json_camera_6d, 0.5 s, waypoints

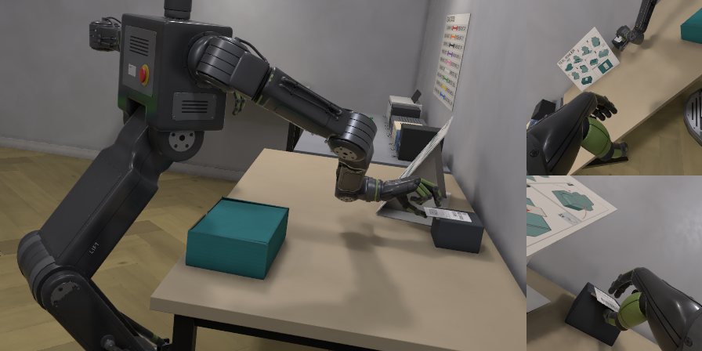R 439 84 1606, 74 67 6, 66 -70 -28, 29, tips 15 25 125, 24 69 126, 6 69 125, -10 40 66, -22 39 60. L -122 -207 1906, -11 96 27, -96 -17 21, 57, tips 15 -11 124, 21 -83 125, 4 -83 125, -12 -83 122, -28 -85 109. Base. Camera 1293, 11 -96 -26
{"right": {"position": [0.439, 0.084, 1.606], "rotation": [0.144, -0.247, 0.958, 0.656, -0.701, -0.279], "gripper": 0.029, "thumb": [0.015, 0.025, 0.125], "index": [0.024, 0.069, 0.126], "middle": [0.006, 0.069, 0.125], "ring": [-0.010, 0.040, 0.066], "little": [-0.022, 0.039, 0.060]}, "left": {"position": [-0.122, -0.207, 1.906], "rotation": [-0.241, 0.233, -0.942, -0.964, -0.169, 0.205], "gripper": 0.057, "thumb": [0.015, -0.011, 0.124], "index": [0.021, -0.083, 0.125], "middle": [0.004, -0.083, 0.125], "ring": [-0.012, -0.083, 0.122], "little": [-0.028, -0.085, 0.109]}, "base": [0.000, 0.000, 0.000]}

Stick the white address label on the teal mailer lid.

{"right": {"position": [0.438, 0.084, 1.607], "rotation": [0.142, -0.247, 0.958, 0.657, -0.701, -0.278], "gripper": 0.017, "thumb": [0.015, 0.031, 0.125], "index": [0.024, 0.062, 0.126], "middle": [0.006, 0.064, 0.125], "ring": [-0.010, 0.040, 0.066], "little": [-0.021, 0.039, 0.060]}, "left": {"position": [-0.122, -0.207, 1.906], "rotation": [-0.241, 0.233, -0.942, -0.964, -0.168, 0.205], "gripper": 0.057, "thumb": [0.015, -0.011, 0.125], "index": [0.021, -0.083, 0.125], "middle": [0.004, -0.083, 0.125], "ring": [-0.012, -0.083, 0.122], "little": [-0.028, -0.085, 0.109]}, "base": [0.000, 0.000, 0.000]}
